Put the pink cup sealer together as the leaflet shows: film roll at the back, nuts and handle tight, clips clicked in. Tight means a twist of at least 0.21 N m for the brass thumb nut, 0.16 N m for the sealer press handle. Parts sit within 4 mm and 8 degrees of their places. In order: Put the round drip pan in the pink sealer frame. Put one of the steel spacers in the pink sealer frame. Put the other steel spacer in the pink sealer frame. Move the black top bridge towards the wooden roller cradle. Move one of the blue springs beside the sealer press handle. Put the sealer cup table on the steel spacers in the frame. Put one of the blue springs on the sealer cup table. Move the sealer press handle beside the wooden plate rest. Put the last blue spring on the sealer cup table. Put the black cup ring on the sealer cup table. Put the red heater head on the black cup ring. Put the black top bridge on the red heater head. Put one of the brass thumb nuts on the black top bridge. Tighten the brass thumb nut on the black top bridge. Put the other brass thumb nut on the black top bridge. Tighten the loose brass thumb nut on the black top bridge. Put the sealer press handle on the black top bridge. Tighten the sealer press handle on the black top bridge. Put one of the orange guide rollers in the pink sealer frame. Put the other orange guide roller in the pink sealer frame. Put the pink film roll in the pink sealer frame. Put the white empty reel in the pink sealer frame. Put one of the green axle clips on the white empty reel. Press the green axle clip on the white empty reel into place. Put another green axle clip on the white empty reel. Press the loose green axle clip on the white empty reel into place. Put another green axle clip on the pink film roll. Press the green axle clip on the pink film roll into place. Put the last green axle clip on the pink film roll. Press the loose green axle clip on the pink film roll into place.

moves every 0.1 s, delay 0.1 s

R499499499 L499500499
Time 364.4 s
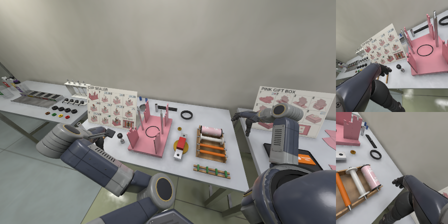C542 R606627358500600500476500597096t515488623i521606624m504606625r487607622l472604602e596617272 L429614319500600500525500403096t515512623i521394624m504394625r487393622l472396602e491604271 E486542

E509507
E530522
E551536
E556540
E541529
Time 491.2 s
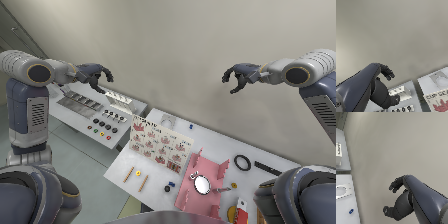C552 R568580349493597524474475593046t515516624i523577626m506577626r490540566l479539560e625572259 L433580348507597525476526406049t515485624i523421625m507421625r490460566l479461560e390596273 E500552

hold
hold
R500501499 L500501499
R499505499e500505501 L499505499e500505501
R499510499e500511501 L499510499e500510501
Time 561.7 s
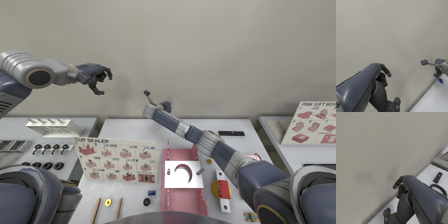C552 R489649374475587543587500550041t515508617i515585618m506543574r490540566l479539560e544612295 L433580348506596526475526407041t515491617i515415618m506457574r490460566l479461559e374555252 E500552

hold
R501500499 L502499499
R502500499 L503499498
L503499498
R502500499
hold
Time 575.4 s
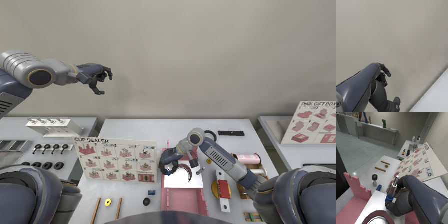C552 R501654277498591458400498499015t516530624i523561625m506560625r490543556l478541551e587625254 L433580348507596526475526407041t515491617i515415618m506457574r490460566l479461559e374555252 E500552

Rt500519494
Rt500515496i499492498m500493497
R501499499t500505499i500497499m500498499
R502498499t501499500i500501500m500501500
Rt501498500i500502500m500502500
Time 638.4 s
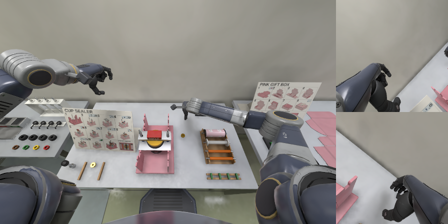C552 R532656368501600499499501600060t515509625i521584626m504585626r488585622l472587609e597585299 L433579348506596526475526407041t515491617i515415618m506457574r490460566l479461559e374555252 E500552

R529529524
R523531519501500501500e495511498
R514527511e493510500
R505521504e493510500
R501511500e495507500
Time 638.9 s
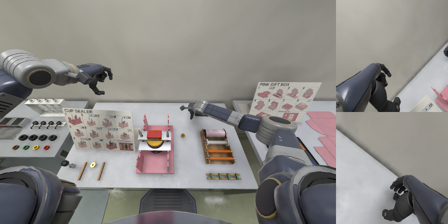C552 R542671377500600500499500600060t515509625i521584626m504585626r488585622l472587609e594590297 L433579348506596526475526407041t515491617i515415618m506457574r490460566l479461559e374555252 E500552

R500503499e498502500
hold
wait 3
R500499499
R499499499
hold
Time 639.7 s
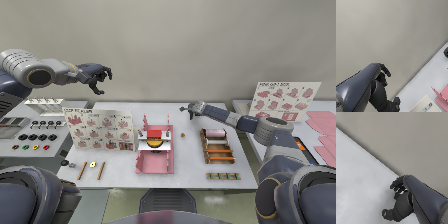C552 R542672377500600500499500600060t515509625i521584626m504585626r488585622l472587609e594591297 L433579348506596526475526407041t515491617i515415618m506457574r490460566l479461559e374555252 E500552

hold
hold
B501497500
B506486500
B511472500
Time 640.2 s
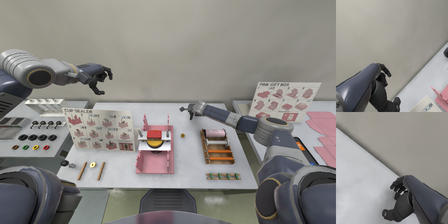C552 R543671377500600500499500600060t515509625i521584626m504585626r488585622l472587609e596591298 L434580348507596526475527407041t515491617i515415618m506457574r490460566l479461559e376555253 E500552

B516460500
B520452500
B522448501
B521449501
B518456500
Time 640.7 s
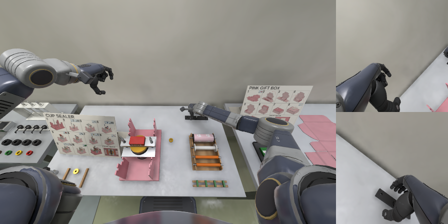C552 R542672377499600500499500600060t515509625i521584626m504585626r488585622l472587609e593591297 L433579348506597525475526407041t515491617i515415618m506457574r490460566l479461559e372555251 E500552

B513466500
B508479500
hold
hold
hold
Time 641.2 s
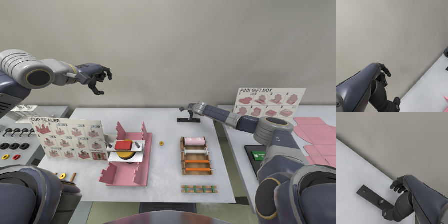C552 R541672377499600500499500600060t515509625i521584626m504585626r488585622l472587609e593591297 L433579347506596526475526407041t515491617i515415618m506457574r490460566l479461559e373555251 E500552

hold
hold
hold
hold
hold
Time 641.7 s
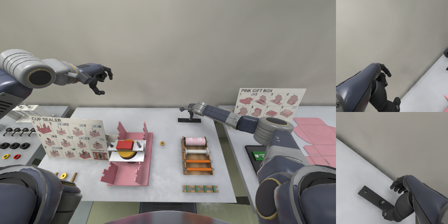C552 R542672377500600500499500600060t515509625i521584626m504585626r488585622l472587609e593591297 L433579348506596525475526407041t515491617i515415618m506457574r490460566l479461559e373555252 E500552

hold
hold
R502508500
R503516500
R503517499501500500500
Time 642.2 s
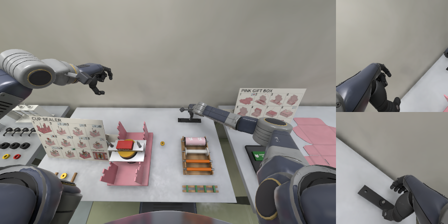C552 R543675377500600500499500600060t515509625i521584626m504585626r488585622l472587609e593593297 L433579348506596526475526407041t515491617i515415618m506457574r490460566l479461559e374555252 E500552

R502513499
R501507499
hold
hold
R502512499500502500500t500504500i500497500m500496500r500496500l500494500
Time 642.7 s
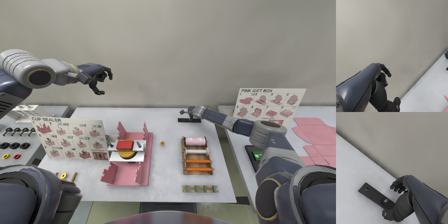C552 R543679377500600501499499600060t515509625i521584626m504585626r488585622l472587609e592595296 L433579348506596526475526407041t515491617i515415618m506457574r490460566l479461559e374555252 E500552

R502524499500504500500t500512500i500489500m500488500r500488500l500486500e487511501
R501526498i500488500m500488500l500487500e486511502
R501520499t500511500i500488500m500487500r500488500l500487500
R500511499t500510500i500487500m500488500r500488500l500494500
R501503499t500510500i500493500m500494500r500495500l500495500
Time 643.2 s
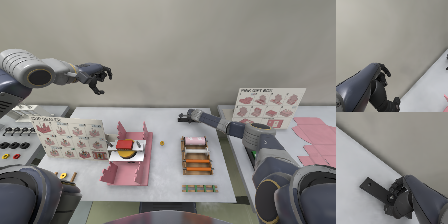C552 R544690377500600501503499600032t515522625i521569626m504569626r488569622l472569609e586600296 L433579348506596526475526407041t515491617i515415618m506457574r490460566l479461559e374555252 E500552

Rt500506499i500496499m500498499r500496500l501496500
Rt502522493i499490496m500496497r500496499
Rt503535486i499482493m501491496r500494498
Rt504539483i499479492m501489495r500494498l500499500
Rt504540483i499477492m501487496l500498500
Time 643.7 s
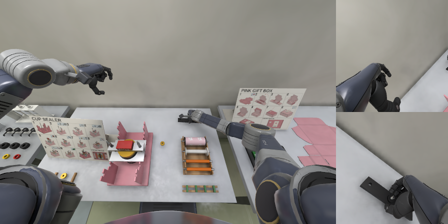C552 R544690377500600501503499600028t516525624i521567625m504568625r487567622l473565609e586600297 L433579348506596526475526407041t515491617i515415618m506457574r490460566l479461559e374555252 E500552

Rl500497500
Rm500487496
Rt503539483
hold
hold
R501488499
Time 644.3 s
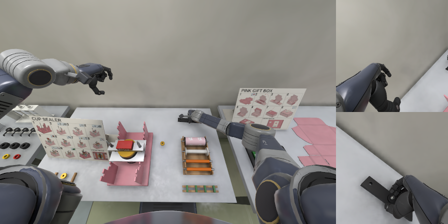C552 R544690377500600501503499600028t516525624i520568625m504567626r487567622l473562609e586600297 L433579348506596526475526407041t515491617i515415618m506457574r490460566l479461559e374555252 E500552

R501476499
R501474500
R500479499
R500488499t501538483i501475491
R500495499
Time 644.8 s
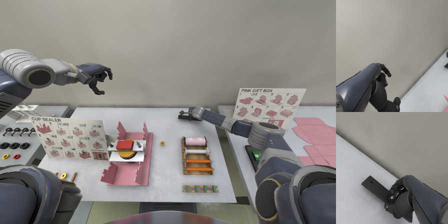C552 R544680377500600501503499600027t517525624i520568626m504567626r487566622l473562609e591596296 L433579348506596526475526407041t515491617i515415618m506457574r490460566l479461559e374555252 E500552

hold
hold
hold
Rt500539483i498477491r501494498
R494492495e500495503
R483482488e502493503
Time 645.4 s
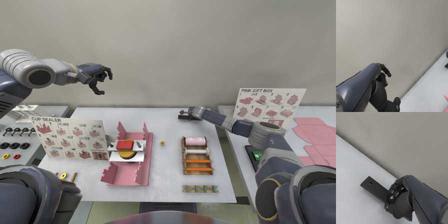C552 R542679376500600501503499600028t516525624i522567625m504567626r488567622l473562609e591596296 L433579348506596526475526407041t515491617i515415618m506457574r490460566l479461559e374555252 E500552

R473472481500499500500e503493503
R467466478e501492505
R465464476500499500500e498491507
R463464475500498500500e494491509
R464464476e491491511
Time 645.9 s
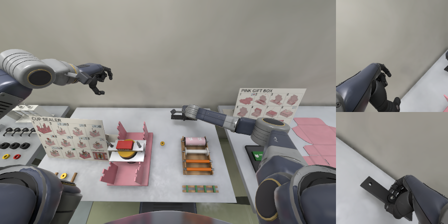C552 R525662365500600501501499600028t516525624i521567625m504567626r488567622l473562609e592592299 L433580348506596526475526407041t515491617i515415618m506457574r490460566l479461559e374555252 E500552

R464464476499498500500e488491513
R464464476e485490515
R464464475499498500500e481489516
R464464475e479489516
R464464476500499500500e475488517
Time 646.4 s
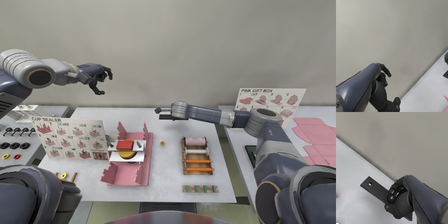C552 R505643352500600500498500600028t516525624i521567625m504567626r488567622l473562609e583586306 L433580348506596526475526407041t515491617i515415618m506457574r490460566l479461559e374555252 E500552

R464464476500498500500e472489516
R464464476e471488515
R466465476499499501500e468485514
R467466477499499501500e466486512
R472471480500499500500e470486510
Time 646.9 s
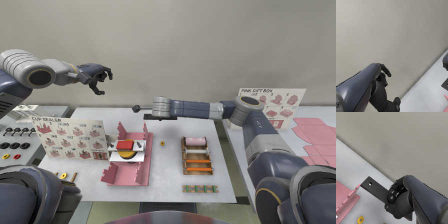C552 R486624339499600500496500600028t516525624i521567625m504567626r488567622l473562609e566579314 L433580348506596526475526407041t515491617i515415618m506457574r490460566l479461559e374555252 E500552

R480479485500499500500
R489486491
hold
R500498498
R501499499
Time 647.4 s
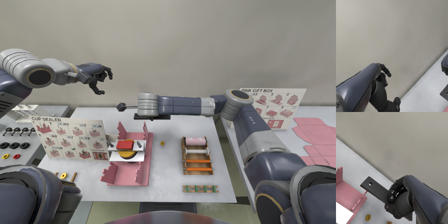C552 R480617335499600500495500600028t516525624i521567625m504567626r488567622l473562609e560576316 L434579348507596526475526407041t515491617i515415618m506457574r490460566l479461559e374555252 E500552

hold
hold
hold
R502500499t500538484i499477492
hold
hold
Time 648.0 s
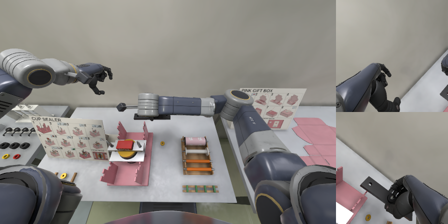C552 R480618335499600500495500600028t515525624i522567625m504567626r488567622l473562609e560576316 L433579348507596526475526407041t515491617i515415618m506457574r490460566l479461559e374555252 E500552

hold
B498503500
B491511500
B482522500
B474532500
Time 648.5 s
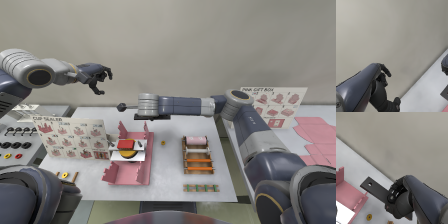C552 R479618334499600499495501600028t515525624i522567625m504567626r488567622l473562609e557576314 L433579347506597525475526407041t515491617i515415618m506457574r490460566l479461559e372555249 E500552

B468540501
B464544501
B463545501
B465542501
B471536501
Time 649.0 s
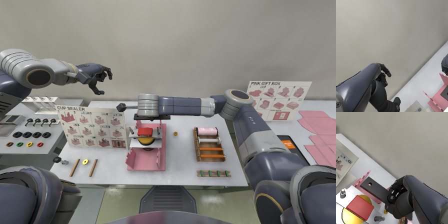C552 R480617336500600500495500600028t515525624i522567625m504567626r488567622l473562609e561576317 L434579348507596526475527407041t515491617i515415618m506457574r490460566l479461559e375555253 E500552

B478527500
B487516500
hold
hold
hold
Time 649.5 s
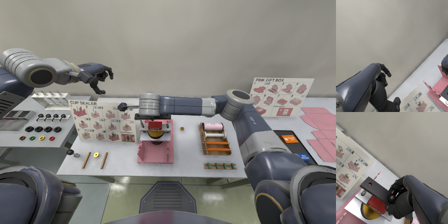C552 R481618336499600500495500600028t515525624i522567625m504567626r488567622l473562609e561576316 L434579348507596526475526407041t515491617i515415618m506457574r490460566l479461559e375555253 E500552

hold
hold
hold
hold
hold
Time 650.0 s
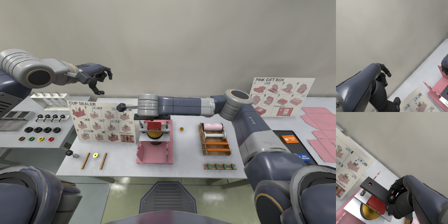C552 R480617335499600500495500600028t515525624i522567625m504567626r488567622l473562609e560576316 L433579348507596526475527407041t515491617i515415618m506457574r490460566l479461559e374555252 E500552

hold
hold
R501506498
R501513497
R501515497
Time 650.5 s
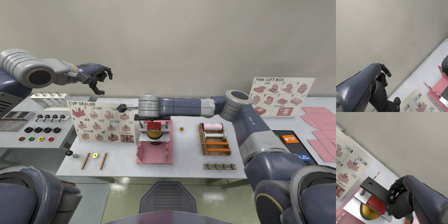C552 R480621335499600500495500600028t515525624i522567625m504567626r488567622l473562609e560578315 L433579348507596526475526407041t515491617i515415618m506457574r490460566l479461559e374555252 E500552

R502512498
R502506499
hold
R501499499
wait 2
R500501499500502501500
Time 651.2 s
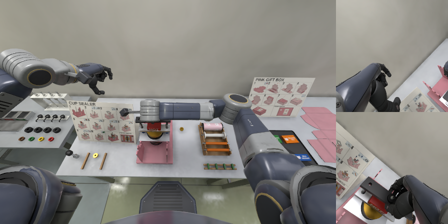C552 R480624335499600500495500600028t515525624i522567625m504567626r488567622l473562609e560580315 L433579348507596526475526407041t515491617i515415618m506457574r490460566l479461559e374555252 E500552

R499502499501503501500
R500501499
hold
hold
hold
R501500499
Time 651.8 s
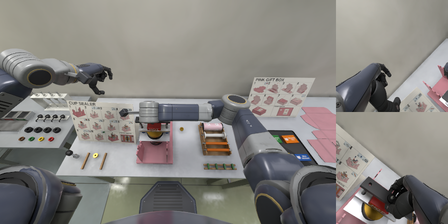C552 R480625335499600501498499600028t515525624i522567625m504567626r488567622l473562609e560580315 L433579348507596526475526407041t515491617i515415618m506457574r490460566l479461559e374555252 E500552

R501502499499500500500
R501504499
R501503499
hold
hold
